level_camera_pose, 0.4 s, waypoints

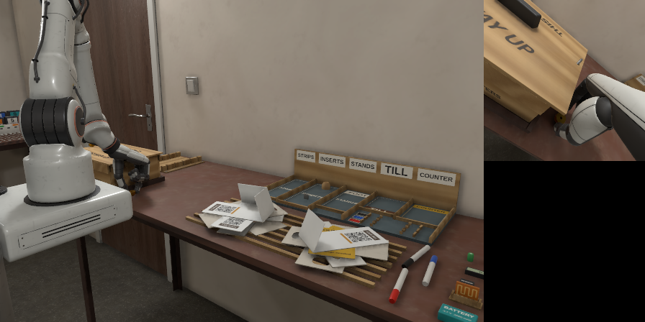R -418 447 1332, 0 100 0, 62 0 78, 9, tips 21 44 176, 22 87 178, 9 61 103, -14 57 91, -30 56 82. Base. Camera 470, 0 25 97, 100 2 0
R395612583500600500562500578009t500500500i500500500m500500500r500500500l500500500 B500500500

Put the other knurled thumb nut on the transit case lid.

R395606583500600500562500578000t501510498i501490497m500500493r500501494l501501495
